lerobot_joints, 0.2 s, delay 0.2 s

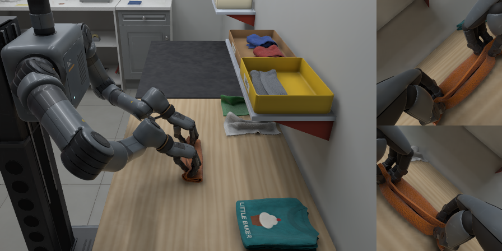R joints 53 62 -95 124 1 -61 101, 490 -98 26, 14 2 -99, 98 13 14, 1, tips 18 44 120, 25 61 124, 6 61 125, -13 55 121. L joints 6 29 -47 118 -8 -68 49, 489 65 25, 13 -2 -99, -98 17 -13, 1, tips 18 -42 121, 25 -60 125, 6 -59 124, -13 -54 121. Torso joints 682. Base. Camera 476 -1061 782, 1 86 -51, 100 -1 0
{"right_j1.pos": 52.8, "right_j2.pos": 62.4, "right_j3.pos": -95.5, "right_j4.pos": 123.7, "right_j5.pos": 0.7, "right_j6.pos": -60.9, "right_j7.pos": 100.9, "right_grip.pos": 1, "right_thumb_x.pos": 18.3, "right_thumb_y.pos": 43.7, "right_thumb_z.pos": 120.2, "right_index_x.pos": 24.8, "right_index_y.pos": 61.4, "right_index_z.pos": 124.5, "right_middle_x.pos": 5.6, "right_middle_y.pos": 60.8, "right_middle_z.pos": 124.9, "right_ring_x.pos": -13.3, "right_ring_y.pos": 55.0, "right_ring_z.pos": 121.2, "left_j1.pos": 6.0, "left_j2.pos": 29.0, "left_j3.pos": -47.1, "left_j4.pos": 118.2, "left_j5.pos": -8.3, "left_j6.pos": -68.2, "left_j7.pos": 48.9, "left_grip.pos": 1, "left_thumb_x.pos": 17.8, "left_thumb_y.pos": -42.1, "left_thumb_z.pos": 120.8, "left_index_x.pos": 24.7, "left_index_y.pos": -60.4, "left_index_z.pos": 125.1, "left_middle_x.pos": 5.6, "left_middle_y.pos": -58.6, "left_middle_z.pos": 124.1, "left_ring_x.pos": -13.2, "left_ring_y.pos": -54.2, "left_ring_z.pos": 120.8, "t1.pos": 681.8, "forward.pos": 0.0, "left.pos": 0.0, "turn_left.pos": 0.0}

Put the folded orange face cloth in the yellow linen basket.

{"right_j1.pos": 55.6, "right_j2.pos": 65.1, "right_j3.pos": -93.2, "right_j4.pos": 126.9, "right_j5.pos": 5.9, "right_j6.pos": -61.1, "right_j7.pos": 97.7, "right_grip.pos": 0, "right_thumb_x.pos": 21.3, "right_thumb_y.pos": 69.3, "right_thumb_z.pos": 106.7, "right_index_x.pos": 22.8, "right_index_y.pos": 40.1, "right_index_z.pos": 115.3, "right_middle_x.pos": 5.6, "right_middle_y.pos": 48.6, "right_middle_z.pos": 119.0, "right_ring_x.pos": -13.3, "right_ring_y.pos": 54.0, "right_ring_z.pos": 121.2, "left_j1.pos": 8.4, "left_j2.pos": 28.9, "left_j3.pos": -45.1, "left_j4.pos": 121.0, "left_j5.pos": -4.6, "left_j6.pos": -71.8, "left_j7.pos": 46.7, "left_grip.pos": 0, "left_thumb_x.pos": 21.7, "left_thumb_y.pos": -72.3, "left_thumb_z.pos": 105.0, "left_index_x.pos": 22.7, "left_index_y.pos": -36.4, "left_index_z.pos": 115.1, "left_middle_x.pos": 5.6, "left_middle_y.pos": -47.8, "left_middle_z.pos": 119.9, "left_ring_x.pos": -13.3, "left_ring_y.pos": -52.8, "left_ring_z.pos": 120.8, "t1.pos": 682.0, "forward.pos": 0.0, "left.pos": 0.0, "turn_left.pos": 0.0}
